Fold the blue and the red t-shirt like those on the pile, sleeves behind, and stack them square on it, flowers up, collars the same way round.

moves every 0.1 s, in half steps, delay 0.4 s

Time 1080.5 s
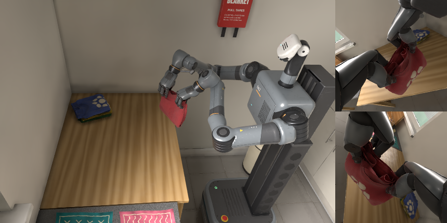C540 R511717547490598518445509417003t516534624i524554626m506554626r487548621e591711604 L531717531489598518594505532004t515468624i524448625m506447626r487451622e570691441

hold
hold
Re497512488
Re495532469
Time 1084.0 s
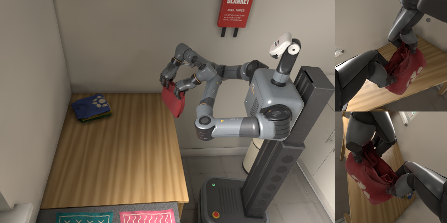C540 R512717570491598519433509426003t516534624i524554626m506554626r487548621e599714611 L529717551491597520598505519004t515468624i524448625m506447626r487451622e552692457

B560500500
B563500500
B566500500
B568500500
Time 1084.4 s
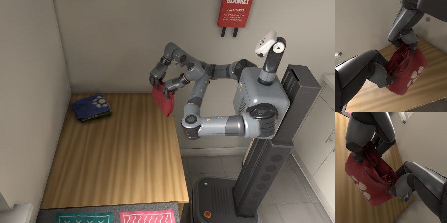C540 R495717570491598519434509426003t516534624i524554626m506554626r487548621e582714611 L512717552491598520598505519004t515468624i524448625m506447626r487451622e536692457

B567500500
B565500500
B560500500
R503498501 B556500500
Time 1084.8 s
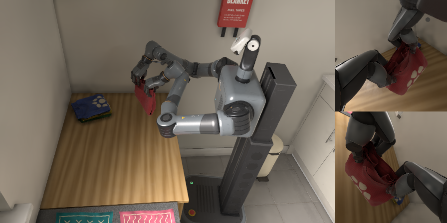C540 R467717572491598519434509426003t516534624i524554626m506554626r487548621e555714613 L485717553491598520598505520004t515468624i524448625m506447626r487451622e509692459

B550500500
B542500500
B534500500
B525500500
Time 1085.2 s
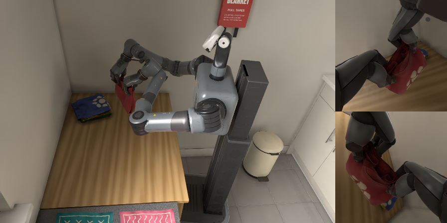C540 R438717573492598519434509426003t516534624i524554626m506554626r487548621e526714614 L456717554491598520598505520004t515468624i524448625m506447626r487451622e480692460

B515500500
B506500499
B506500488
B512500470
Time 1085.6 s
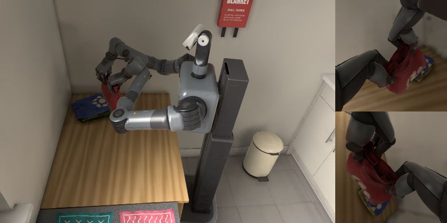C540 R419717574492598519434509426003t516534624i524554626m506554626r487548621e507714615 L436717555492598520598504520004t515468624i524448625m506447626r487451622e461692461

R499502503 L499500503 B519499453
R495506509 B521499450
R497504508 B517499461
B509500481
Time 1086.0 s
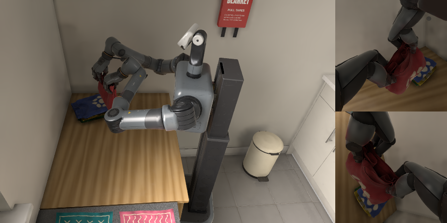C540 R416717575492598520433509426003t516534624i524554626m506554626r487548621e503714616 L433717556491598520598505519004t515468624i524448625m506447626r487451622e456692462

R505494491
L506494489
hold
R496502502
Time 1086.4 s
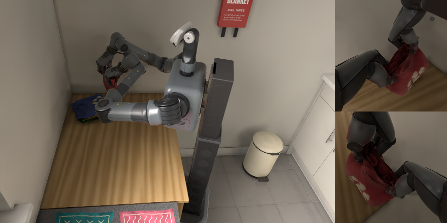C540 R418718596495598520424509436003t516534624i524553626m506554626r487548621e511714623 L432718574495598521600504505004t515468624i524448625m506447626r487451622e443692477

hold
hold
hold
hold
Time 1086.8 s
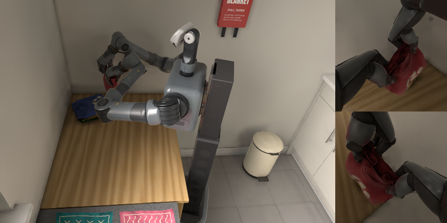C540 R419717595494598521423509436003t516534624i524553626m506554626r487548621e511714623 L433717573494597522600505505004t515468624i524448625m506447626r487451622e442692477

hold
hold
L500500500
hold
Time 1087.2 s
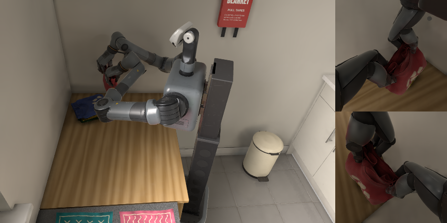C540 R418717595494598521424509436003t516534624i524553626m506554626r487548621e511714623 L432717574494598521600505505004t515468624i524448625m506447626r487451622e442692477

hold
hold
R500500500
hold
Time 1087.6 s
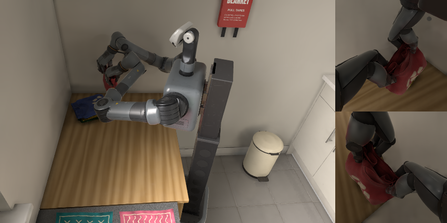C540 R418717595494598520423509436003t516534624i524553626m506554626r487548621e511714623 L432717574494598521600505505004t515468624i524448625m506447626r487451622e442692477

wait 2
R497500503 L497500503
R492502510 L494502507
R488506517 L491504513
R485508520 L488506517500500500500
R481510522 L484510518
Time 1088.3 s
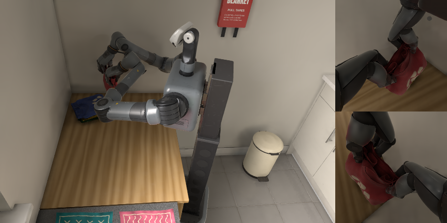C540 R418717595494598521423509436003t516534624i524553626m506554626r487548621e511714623 L432717574494598521600505505004t515468624i524448625m506447626r487451622e442692477

R479514523 L482512519e499482512
R480516520501498502500 L483516516500500500500e495472509
R481518517 L482518515e498482510
R482522515 L484522514e502498510
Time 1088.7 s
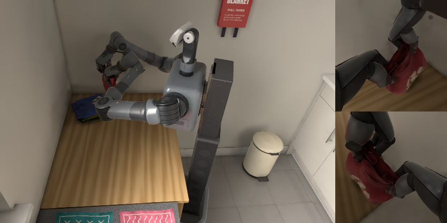C540 R415718599495598520424509436003t516534624i524553626m506554626r487548621e510714623 L430719577494598521600505505004t515468624i524448625m506447626r487451622e443692479

R484526514 L485524511e503504507
R487528510 L488526508
R488526508 L489524505
R492520506 L493520503
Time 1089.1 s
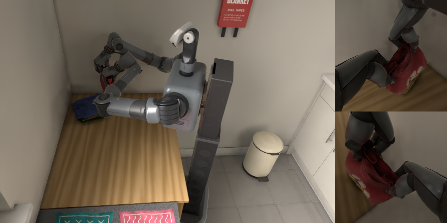C540 R411722603494598520424509436003t516534624i524553626m506554626r487548621e509714623 L426722581494598521600505505004t515468624i524448625m506447626r487451622e442688481

R495514504 L495514502
L498506501
R500502500
hold
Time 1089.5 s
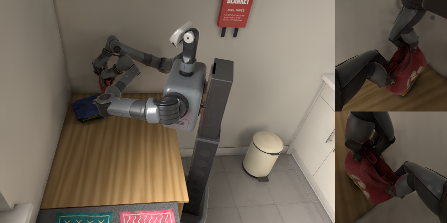C540 R408728605494598520424509435003t516534624i524553626m506554626r487548621e508714622 L423728583494598521600505505004t515468624i524448625m506447626r487451622e443690483

hold
hold
hold
hold
R500498500
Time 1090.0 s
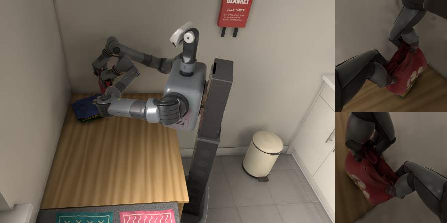C540 R408729605494598520424509436003t516534624i524553626m506554626r487548621e509715621 L423729583494598521600505505004t515468624i524448625m506447626r487451622e443690483

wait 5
R500506500 L501506497
R500512500 L501512497
R499518498 L499518498
R497522497 L497522497
R492520497500502500500 L493520494
R486516493 L487516491500502500500
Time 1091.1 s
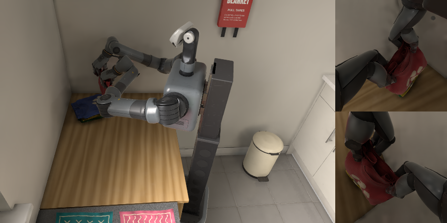C540 R408730605494598520424509436003t516534624i524553626m506554626r487548621e509715621 L423730583494598521600505505004t515468624i524448625m506447626r487451622e444691483

R477510488500502500500 L478510486499504498500
R471508485500504500500 L472508482497504499500
R469508485500504500500 L468508482497504499500
R469510485497504499500 L468508482e493496479
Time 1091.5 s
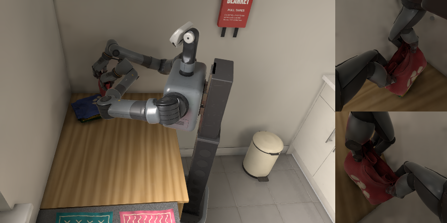C540 R407734605494598520424509436003t516534624i524553626m506554626r487548621e509717620 L422734583494598521600505505004t515468624i524448625m506447626r487451622e444693482

R473512488497504499500 L470510483498504501500e493494479
R477514488498504501500 L473514484496506500500
R478516490496504502500 L476518485
R477518488496504502500 L477520484497504499500
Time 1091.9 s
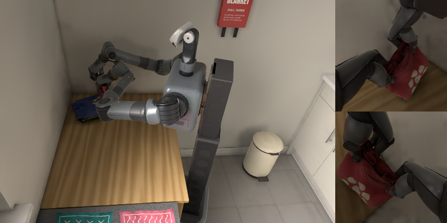C540 R401736601495598520422509438003t516534624i524553626m506554626r487548621e504717618 L416736580495598520600504502004t515468624i524448625m506447626r487451622e443693479

R477520488496504500500 L478520486496504500500
R478520490496504500500 L476520487496504500500
R481520491496504502500 L478522486496504500500
R481522491498504501500 L478522486496506500500
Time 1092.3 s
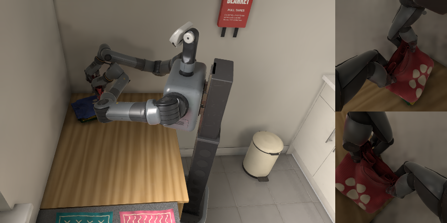C540 R396739599496598517420507440003t516534624i524553626m506554626r487548621e500717615 L410739577496598518600504500004t516468624i524448625m506447626r487451622e442692476

R483520492498504501500 L481520487
R486518493498504501500 L483518488497504499500
R489514496498502501500 L487514491
R492508497498502501500 L493510494498502501500
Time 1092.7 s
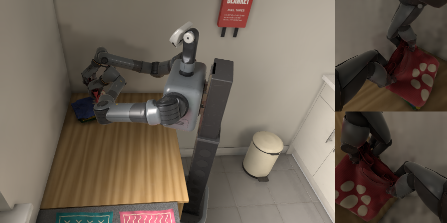C540 R391744596497599514419506442003t516534624i524553626m506554626r487548621e497718612 L405744574497599515600504497004t516468624i524448625m506447626r487451622e442693474

L497506497
R500500500500500500500
hold
L501500497
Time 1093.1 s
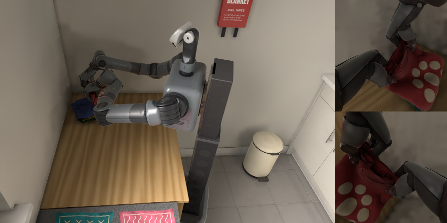C540 R388748594497599513417505444003t516534624i524553626m506554626r487548621e495718610 L401748572497599513600504494004t516468624i524448625m506447626r487451622e442694473

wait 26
R497502499 L498502495
R495506498498502501500 L495506494497502499500
R489510496497502499500 L490510492
R489514494497502499500 L487514491496502500500
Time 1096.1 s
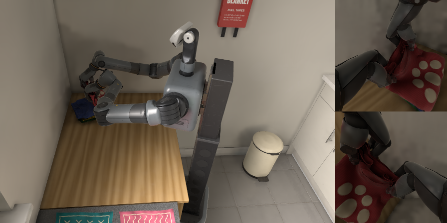C540 R387749594497599512417504444003t516534624i524553626m506554626r487548621e494718609 L401748572497599513600504493004t516468624i524448625m506447626r487451622e442695473

R485516491496502500500 L483518488495502498500e498496501
R485520491496504500500 L483520488495504498500e498496501
R483520492496504500500 L483522486496504500500
R482520490496504500500 L483522486496504500500
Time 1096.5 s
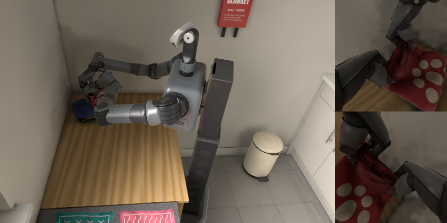C540 R386750593497599511417504445003t516534624i524553626m506554626r487548621e494719608 L399750571497599511600504492004t516468624i524448625m506447626r487451622e442695473

R482520490496502500500 L481522487496504500500
R483520492496504500500 L483522488495504498500
R485522491496504500500 L483524488496504500500
R485522491496504502500 L483524488494504501500
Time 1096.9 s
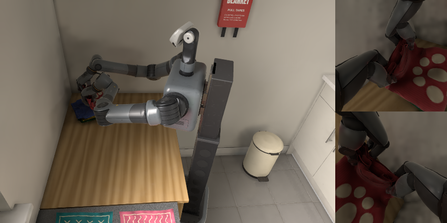C540 R382755591498600507415502447003t516534624i524553626m506554626r487548621e491719606 L395754568498600508599503490004t516468624i524448625m506447626r487451622e442695473

R483522492495504502500 L483524488494504501500
R483522492494502501500 L484524490494504501500
R487522495494502501500 L488524492494502501500
R490520498 L490520493496502500500
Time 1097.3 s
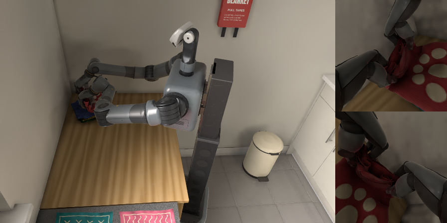C540 R379760589499600504414501449003t516534624i524553626m506554626r487548621e488719602 L391759566498600504599502487004t516468624i524448625m506447626r487451622e442696473

R493514499496502502500 L493516494496502502500
R493508499497500503500 L496512495
R496504500499500503500 L498508496498500501500
hold
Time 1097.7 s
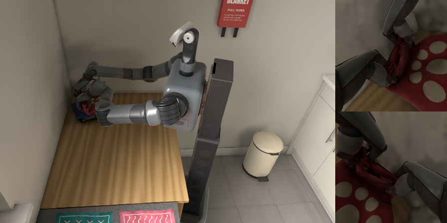C540 R376765587498600500413498451003t516534624i524553626m506554626r487548621e486719599 L388764564498600500599502485004t516468624i524448625m506447626r487451622e443697475

hold
R501500502
hold
hold
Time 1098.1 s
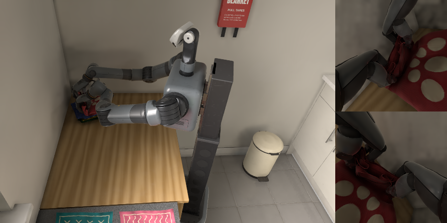C540 R375766587497600498413497451003t516534624i524554626m506554626r487548621e485719598 L387766564497600499599503485004t516468624i524448626m506447626r487451622e444698476

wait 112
R502494504 L502496499
R506488504502500499500 L504490500502500499500
R510482507504498500500 L509482500
R514476507504498500500 L514478502504498498500e491486491
R517472508505498498500 L518472505504498498500
R520468511505498498500 L520470506505498498500
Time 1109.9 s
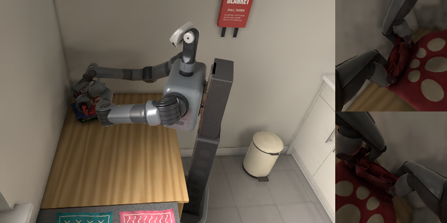C540 R375766587497600498413497451003t516534624i524554626m506554626r487548621e485719598 L388765564497600499599503485004t516468624i524448626m506447626r487451622e444698476

R520466511506496499500 L521468508505498498500
R522468510506496499500 L521468508506496499500
R523468512506496499500 L523468507506496499500
R523468512506496499500 L524472509506496499500
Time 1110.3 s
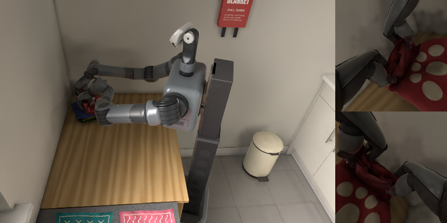C540 R378761588498600502413499450003t516534624i524553626m506554626r487548621e487719601 L391760566498600502599502486004t516468624i524448626m506447626r487451621e443696474

R523468512506496499500 L524472509506496499500
R523468512506496499500 L525470511504496500500
R523470512506496499500 L524470509504498500500
R523470512506496499500 L525470511504498500500
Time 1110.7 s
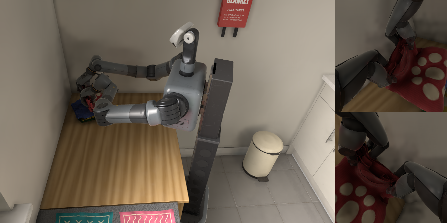C540 R383754591498600506415502448003t516534624i524553626m506554626r487548621e491719605 L395753568498600507599502489004t516468624i524448626m506447626r487451621e442695472

R523470512504496500500 L525472511504496500500e497488503
R523470512504496500500 L525472511
R525470511504496500500 L525470511503498501500
R525472513504496500500 L526472510504496500500
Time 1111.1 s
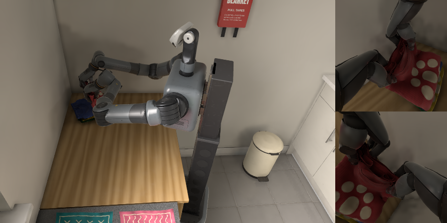C540 R388747593498599511416504446003t516534624i524553626m506554626r487548621e494719609 L401747570498599511600503492004t516468624i524448626m506447626r487451621e441694472

R525472513504496500500 L526472510504496500500
R525472513504496500500 L527472512504498500500
R525472513504496498500 L527472512502498499500
R526472514504496498500 L527472512502498499500
